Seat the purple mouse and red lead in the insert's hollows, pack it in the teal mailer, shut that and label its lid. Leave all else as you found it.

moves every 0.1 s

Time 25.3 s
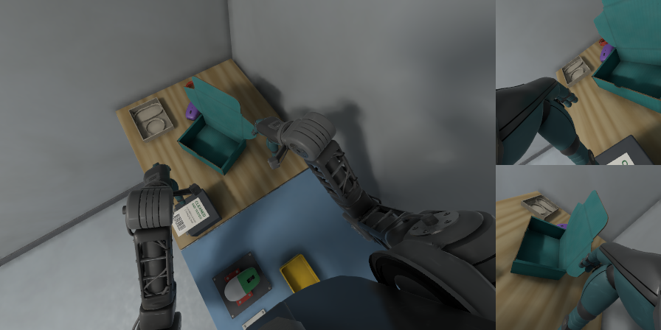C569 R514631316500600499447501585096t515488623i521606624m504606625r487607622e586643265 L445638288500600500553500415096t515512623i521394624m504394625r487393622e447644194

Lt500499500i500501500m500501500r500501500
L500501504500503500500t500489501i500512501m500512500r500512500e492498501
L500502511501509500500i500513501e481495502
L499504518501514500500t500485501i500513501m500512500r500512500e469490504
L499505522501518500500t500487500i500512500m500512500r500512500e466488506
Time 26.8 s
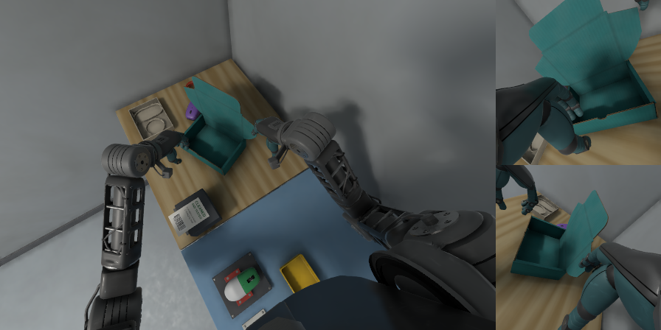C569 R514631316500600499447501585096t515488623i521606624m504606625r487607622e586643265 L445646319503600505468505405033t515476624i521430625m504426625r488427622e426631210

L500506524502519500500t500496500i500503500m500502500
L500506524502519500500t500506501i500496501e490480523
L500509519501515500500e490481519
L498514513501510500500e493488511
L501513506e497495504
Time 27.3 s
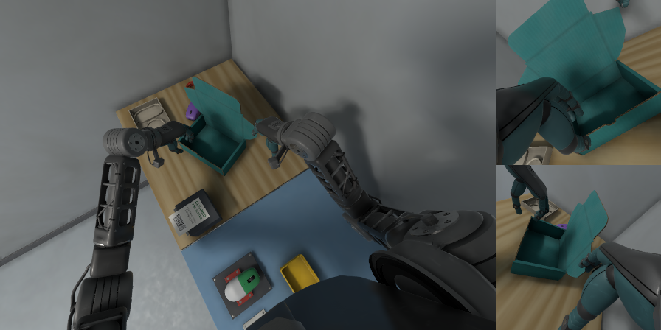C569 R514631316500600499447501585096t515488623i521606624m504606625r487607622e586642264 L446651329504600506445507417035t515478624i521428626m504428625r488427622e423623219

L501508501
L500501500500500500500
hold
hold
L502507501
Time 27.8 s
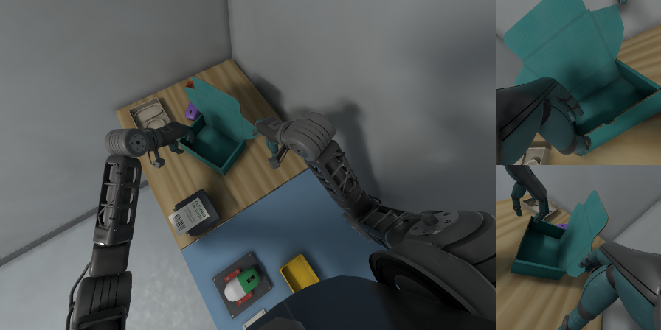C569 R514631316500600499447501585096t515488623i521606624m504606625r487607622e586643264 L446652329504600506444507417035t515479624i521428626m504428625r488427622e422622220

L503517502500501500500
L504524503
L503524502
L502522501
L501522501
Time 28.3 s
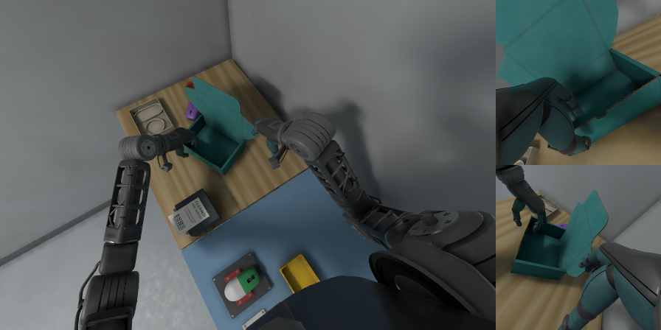C569 R514631316500600499447501585096t515488623i521606624m504606625r487607622e586643264 L447663330504600506444507418035t515479624i521428626m504428625r488427622e425624220

L500516501
L500508501
L500501500
Lt500499500i500502500m500501500r500501500
Lt500495500i500506500m500504500r500505500
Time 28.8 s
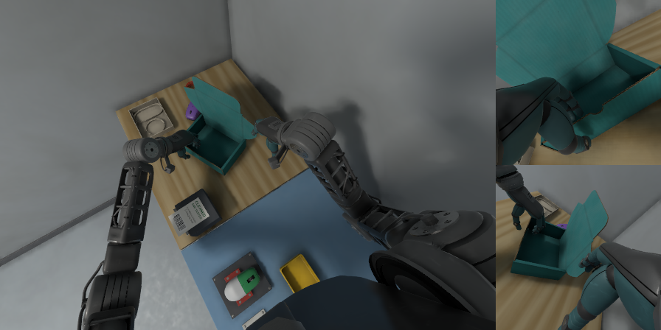C569 R514631316500600499447501585096t515488623i521606624m504606625r487607622e586643264 L447666330504600506444507418034t515478624i521429626m504429625r488427622e426625220

Lr500505500
Lt500495500i500506500m500504500r500505500
Lt500496500i500506500m500504500r500505500
Lt500496500i500506500m500504500r500505500
Lt500496500i500506500m500504500r500505500
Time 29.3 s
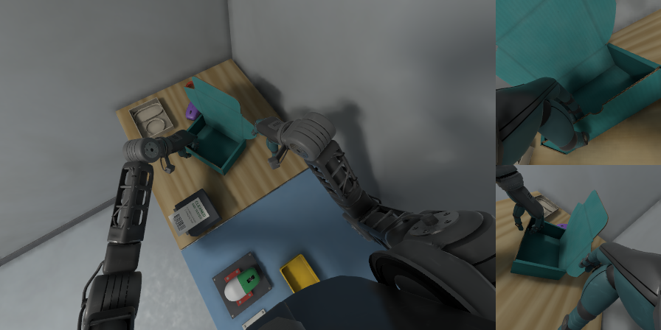C569 R514631316500600499447501585096t515488623i521606624m504606625r487607622e586643264 L447666330504600506444507418019t515471624i521439626m504435625r488436622e426625220

Lt500496500i500506500m500504500r500505500
Lt500496500i500506499m500504500r500505500
Lt500496500i500507499m500504500r500505500
Lt499496500i500506500m500505500r500505500
Lt499496500m500505500r500505500
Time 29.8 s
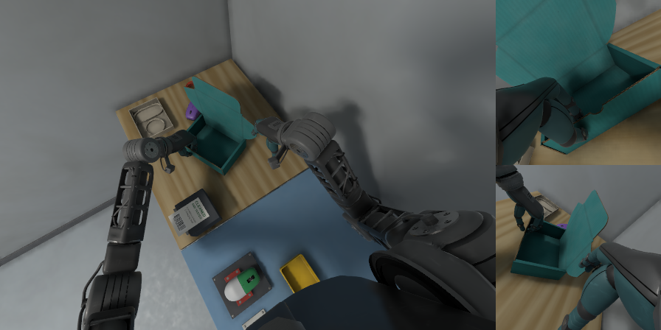C569 R514631316500600499447501585096t515488623i521606624m504606625r487607622e586643264 L447666330504600506444507418006t515465624i521447626m504442625r488443622e426625220

Lt500496500i500503500m500505500r500506500
Lt500495500i500501499m500505500r500505500
Lt501500500m500505500
Lt500498499i500503499m500499500r500505500
Lt501490497i499508498m500501499r500502499
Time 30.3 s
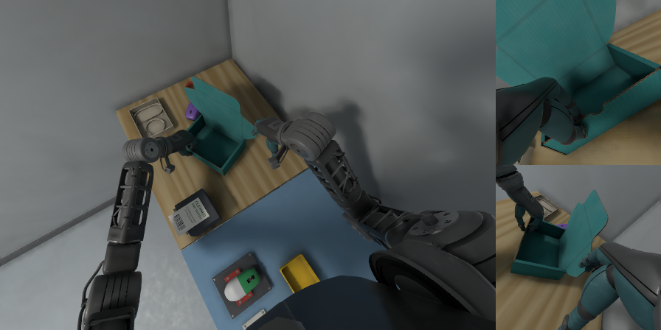C569 R514631316500600499447501585096t515488623i521606624m504606625r487607622e586643264 L447666330504600506444507418001t515464625i521448626m504447625r487449623e426625220

Lt502481493i499512496m500503498r501503498
Lt503476490i498514494m500505497r501505498
Lr501504498
Lt502477491i499515494m500504498
Lr501504498
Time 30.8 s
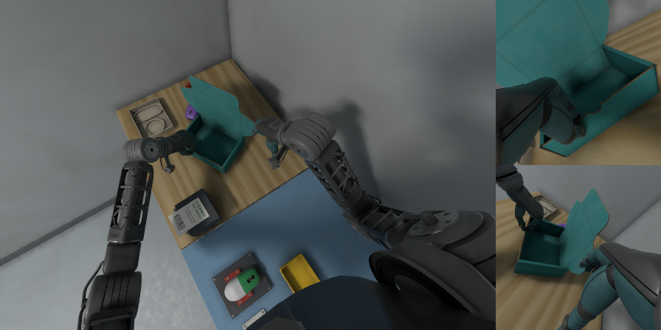C569 R514631316500600499447501585096t515488623i521606624m504606625r487607622e586643264 L447666330504600506444507418000t514461624i518449626m504448624r488450622e426625220

Li502516493r500503499
hold
L502500496500497500500
L505500489500492500500
L507501482500487500500
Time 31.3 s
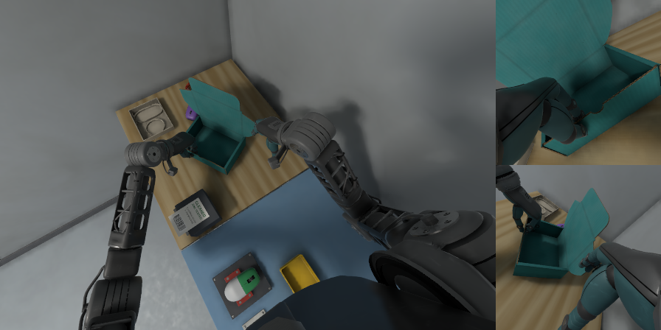C569 R514631316500600499447501585096t515488623i521606624m504606625r487607622e586643264 L448666327504600506450507414000t516462624i523450626m504449624r487450622e426627217

L509501479500484500500i496514494r501504498
L509500479500483500500
L510500481500483500500
L509500483500483500500i502517493r501503499
L509500485500483500500
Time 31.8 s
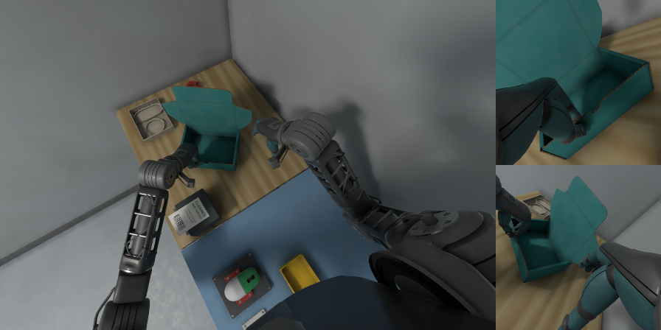C569 R514631316500600499447501585096t515488623i521606624m504606625r487607622e586643264 L453666318502600507478507403000t515461624i519448626m504449624r488451622e429635204

L509500486500483500500
L509501488499483500500
L508501490499483500500
L507501492500483501500e512507494
L508500493500483500500e506503497
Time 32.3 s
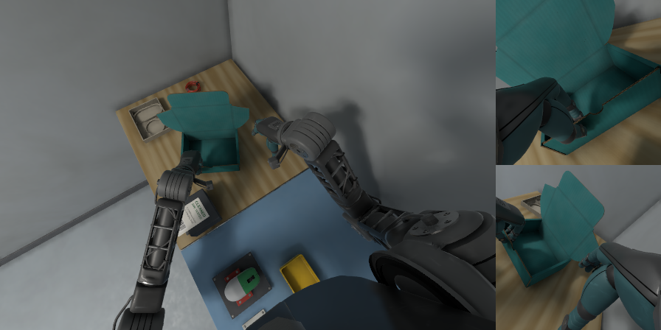C569 R514631316500600499447501585096t515488623i521606624m504606625r487607622e586643264 L457666312499600507509507401000t515462624i521450626m504449624r488449622e437640198

L507500495500483500500i499515494m501503499r500505498e502500501
L506500498500483500500e501499505
L505500500500483500500e500498509
L505501502500483500500e501497512
L504501504500483500500t501477490i497512495r501506497e506498513
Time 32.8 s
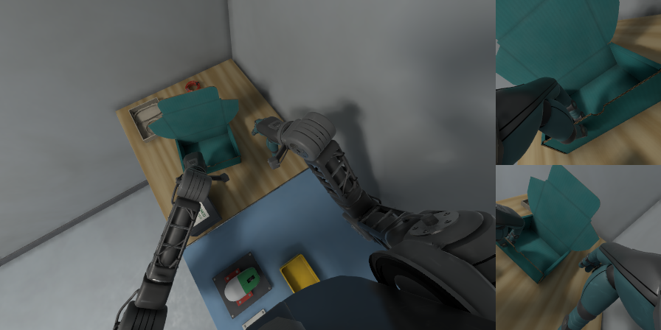C569 R514631316500600499447501585096t515488623i521606624m504606625r487607622e586643265 L459666312497600507538507408000t515463625i523451625m504449624r487449623e437639201

L504501505500484500500e511500512
L503501504500487500500
L502501503500492500500
L501501501500496500500
hold
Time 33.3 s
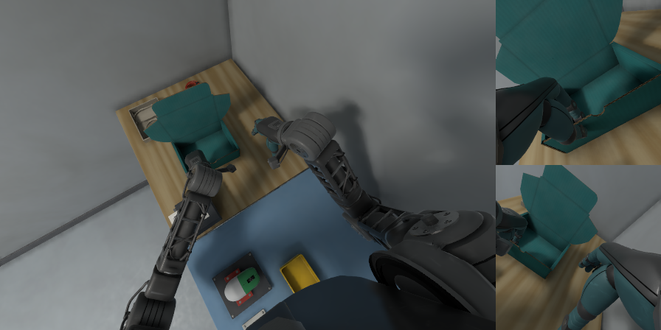C569 R514631316500600499447501585096t515488623i521606624m504606625r487607622e586643265 L460666313496600506553507415000t515463624i523451625m504449624r486449622e442639206

hold
Lt502477491m500502499
Lt501489496i498505498m500501499r501503499
Lt500501500i500499500m500499500r500499500
Lt500502500i500498501m500498500r500497500
Lt500504500i501496501m500495500r500496500
Lt500510499i502483500m500488500r500489500
L500500500t500515499i501475500m500487501r500484500
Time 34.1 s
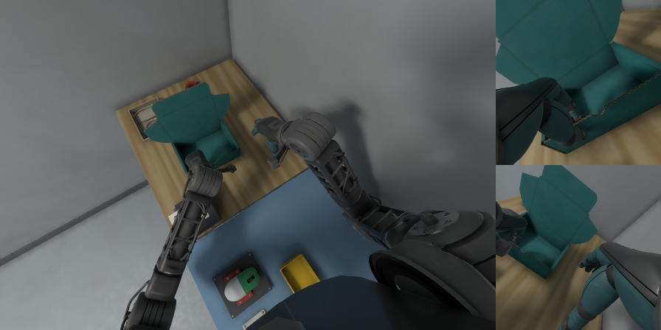C569 R514631316500600499447501585096t515488623i521606624m504606625r487607622e586643265 L460666313496600506553507415008t515468625i523447626m504444624r486444622e442639205

Lt500509500i499482499m500489501r501487500
Lt500502500i498492499m500494501r501492499
Li497501499r501498499
Lt500497500i498502500
Lm500499500
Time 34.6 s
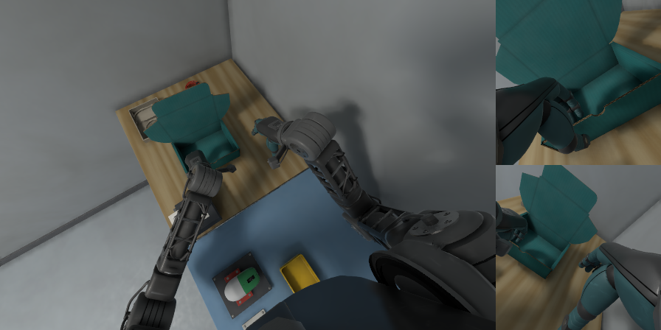C569 R514631316500600499447501585096t515488623i521606624m504606625r487607622e586643265 L460666313496600506553507415028t515475624i521431625m504432625r488431621e442639206

hold
hold
L500489499
L501477498
L500469498500501500500e493494508
R498500500 L498469497499502500500e482490510
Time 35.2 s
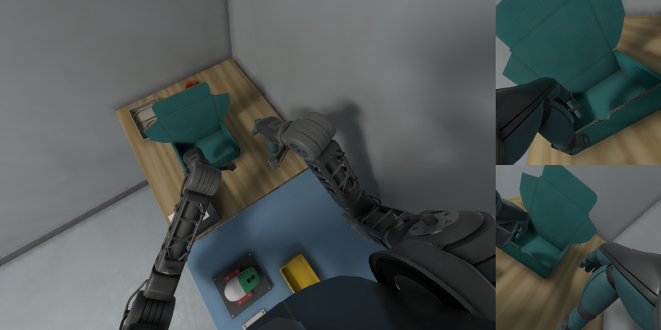C569 R514631316500600499447501585096t515488623i521606624m504606625r487607622e586643265 L461659312496600506553507415028t515475624i521431625m504432625r488431621e441638207

R485500500 L489469492499506500500e469487504
R470501499 L481469486499511499500e464487495
R456501498 L473469482498515499500e464488487
R450502498 L472469480497517499500e467488484
R449501498 L472469480497517499500
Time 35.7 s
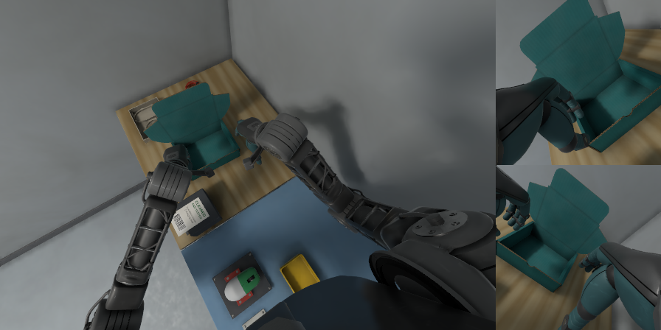C569 R498632315500600499447501585096t515488623i521606624m504606625r487607622e574643270 L451643305498600504534504406028t515475624i521431625m504432625r488431621e424632204

R452501498e470492522 L472469480498517499500
R459501498e478491522 L472471481498517499500
R469501500e484491519 L475472482498515499500
R482501500e491495510 L479477485498513500500
L484483488498510500500
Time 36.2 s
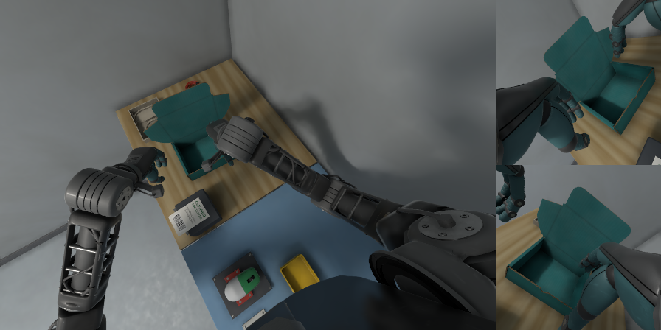C569 R479632315500600499447501585096t515488623i521606624m504606625r487607622e562639279 L438628296499600501507501400028t515475624i521431625m504432625r488431621e411625197

L492490493
L498496498500502499500
L500500500
L499501500500500500500
R500499499 L500500500
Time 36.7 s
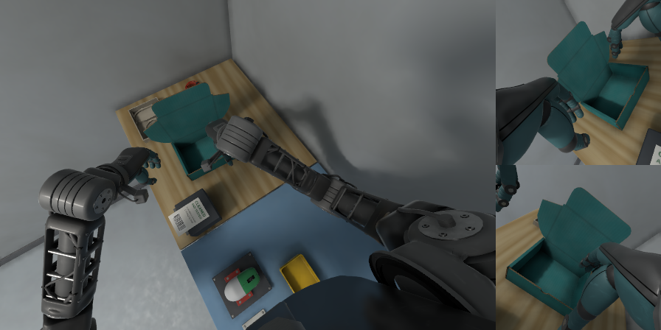C569 R479632315500600499447501585096t515488623i521606624m504606625r487607622e562639279 L435626294500600500502500400028t515475624i521431625m504432625r488431621e409623196

R500496500e500496500 L500497500e500495500
R500490500e500489500 L500490500e500489500
R500482500e500482500 L500482500e500482500
R500476500e498478501 L500476501e500478502
R500473500e497477502 L500473501e499476503
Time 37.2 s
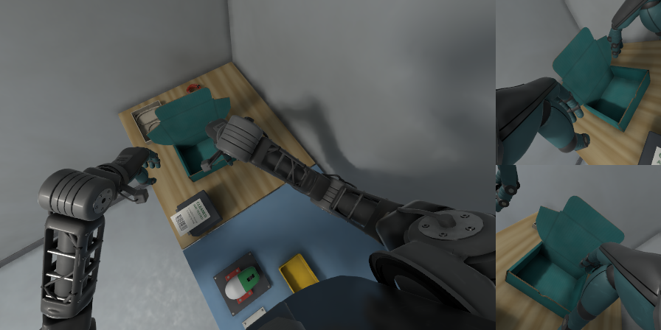C569 R479631315500600499447500585096t515488623i521606624m504606625r487607622e562639280 L435625294500600500502500400028t515475624i521431625m504432625r488431621e408623196

R500475500e498478501 L500476500e500478502
R500478500e499479500 L500478500e500479500
R500480500e500479500 L500480499e500479500
R500480500e500479500 L500479500e500479500
R500479500e500479500 L500480500e500479500
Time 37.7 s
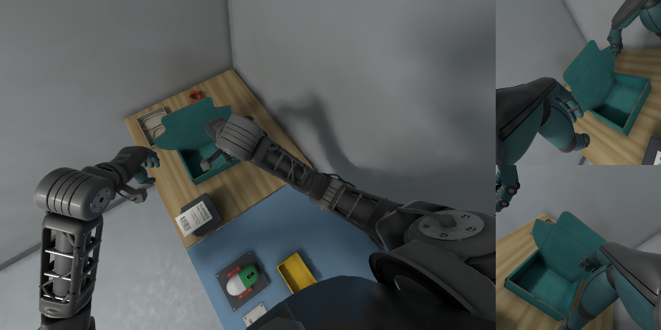C569 R479631315500600499447501585096t515488623i521606624m504606625r487607622e561638280 L435624294500600500502500400028t515475624i521431625m504432625r488431621e408623197

R500479500e500479500 L500479500e500479500
R500479500e500479500 L500479500e500479500
R500479500e500479500 L500479500e500479500
R500480500e500479500 L500480500e500479500
R500484500e502480499 L500484500e501480498
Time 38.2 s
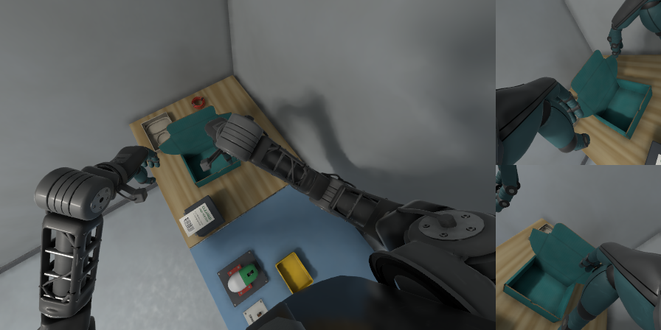C569 R479630315500600499447500585096t515488623i521606624m504606625r487607622e561638280 L435624294500600500502500400028t515475624i521431625m504432625r488431621e408623197

R500490500e504484497 L500490500e501485497
hold
hold
hold
hold
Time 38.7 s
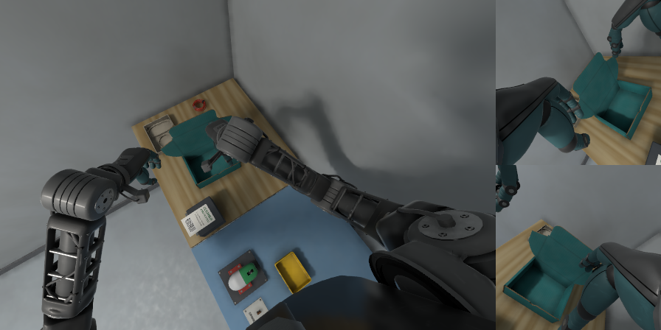C569 R479632315500600499447501585096t515488623i521606624m504606625r487607622e563639279 L435626294500600500502500400028t515475624i521431625m504432625r488431621e409623196

hold
B502500498
B510500491
B522500480
B535501468
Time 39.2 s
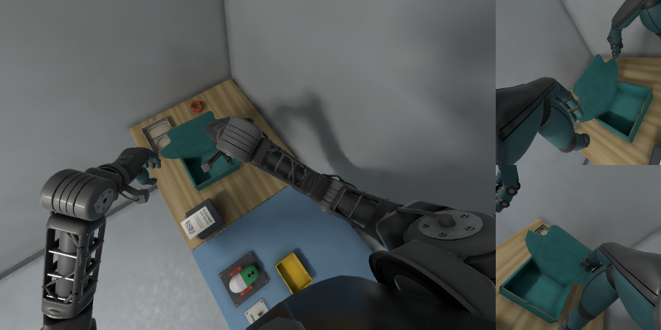C569 R479632314500600499447501585096t515488623i521606624m504606625r487607622e562639280 L436626294500600500502500400028t515475624i521431625m504432625r488431621e408623196

B546502458
B555503449
B561505443
B565509439
B567512438
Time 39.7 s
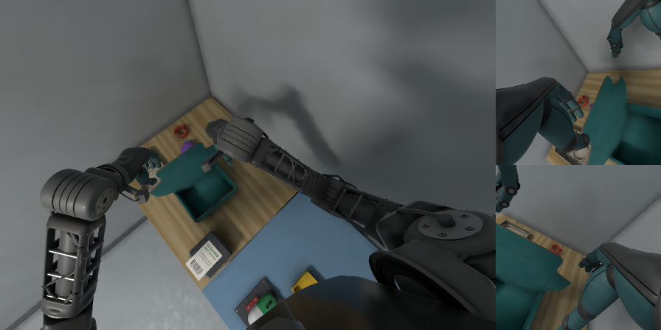C569 R479632315500600499447500585096t515488623i521606624m504606625r487607622e562639279 L435626294500600500502500400028t515475624i521431625m504432625r488431621e408623196

B566514439
B561517442
B554518447
B546516454
B536514463
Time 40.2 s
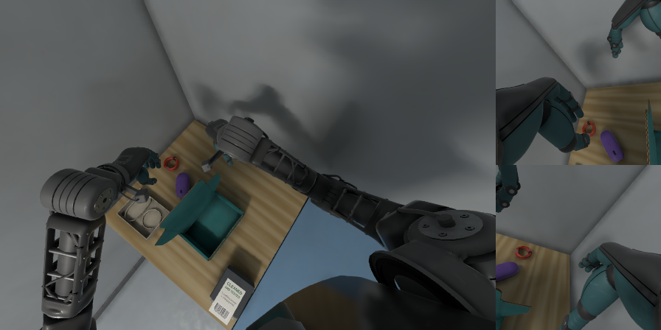C569 R479632315500600499447500585096t515488623i521606624m504606625r487607622e563639279 L435626294500600500502500400028t515475624i521431625m504432625r488431621e409623196

B524511474
B513506486
hold
hold
hold
